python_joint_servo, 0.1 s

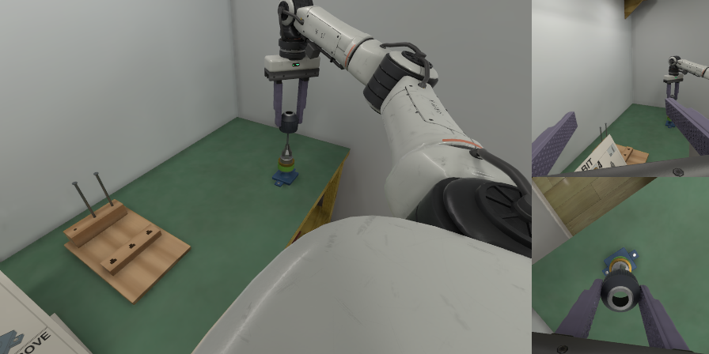R joints 99 74 -80 51 -100 106 -162, 412 -665 206, 0 0 -100, 66 75 0, 51. L joints 36 47 21 129 -70 74 2, 381 177 472, 45 -89 -7, -88 -46 11, 128. Torso joints 379. Base. Head -58 38. Camera 116 -73 520, 42 -66 -62, -85 -53 0
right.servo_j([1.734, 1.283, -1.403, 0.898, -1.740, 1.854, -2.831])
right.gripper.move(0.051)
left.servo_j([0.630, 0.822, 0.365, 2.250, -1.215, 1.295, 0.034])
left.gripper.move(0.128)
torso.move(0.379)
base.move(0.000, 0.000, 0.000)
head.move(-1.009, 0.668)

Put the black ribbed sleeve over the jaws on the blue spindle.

right.servo_j([1.628, 1.322, -1.413, 0.952, -1.681, 1.750, -2.804])
right.gripper.move(0.042)
left.servo_j([0.634, 0.824, 0.363, 2.248, -1.214, 1.295, 0.035])
